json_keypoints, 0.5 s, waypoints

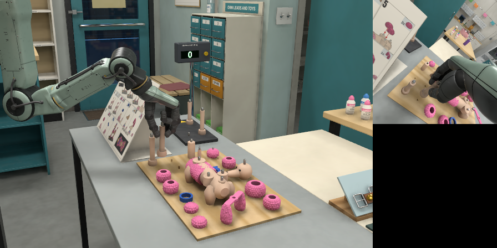R 474 -102 923, 0 -1 -100, 98 19 0, 10, tips 19 41 148, 31 68 150, 8 70 149, -14 49 72. Camera 206 -1209 1327, 29 90 -32, 95 -30 0
{"arm": {"points": [474.5, -101.3, 1043.5, 459.8, -105.1, 923.5, 488.8, -99.5, 923.4], "thumb": [19.4, 40.7, 148.1], "index": [30.9, 68.2, 150.1], "middle": [8.2, 70.4, 149.4], "ring": [-13.5, 49.2, 71.8]}}

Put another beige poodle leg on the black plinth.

{"arm": {"points": [570.6, -28.6, 1084.4, 560.2, -28.0, 964.4, 580.0, -30.5, 964.3], "thumb": [20.4, 50.2, 145.6], "index": [30.2, 64.0, 148.4], "middle": [8.2, 65.9, 147.4], "ring": [-13.6, 50.7, 67.9]}}
